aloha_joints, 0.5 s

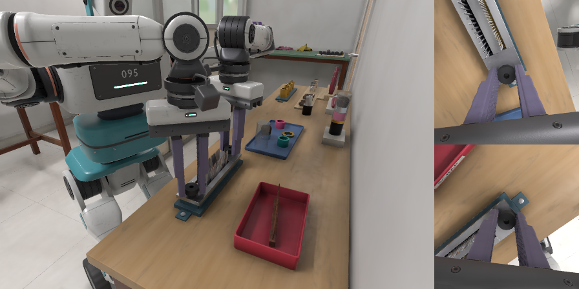R joints 113 18 -102 74 -69 92 84, 519 -82 48, 1 0 -100, -49 -87 0, 27. L joints 109 25 -92 91 -72 96 -20, 459 89 49, 0 0 -100, -100 -6 0, 26. Torso joints 204. Base. Camera 813 -307 326, -63 63 -45, 70 72 2
[1.906, 0.437, -1.612, 1.590, -1.264, 1.668, -0.349, 0.20, 1.966, 0.306, -1.774, 1.297, -1.197, 1.598, 1.467, 0.21, 0.204, 0.000, 0.000, 0.000]

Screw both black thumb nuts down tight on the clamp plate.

[1.830, 0.434, -1.510, 1.592, -1.333, 1.735, -1.480, 0.00, 2.049, 0.279, -1.912, 1.295, -1.081, 1.525, 2.584, 0.00, 0.205, 0.000, 0.000, 0.000]
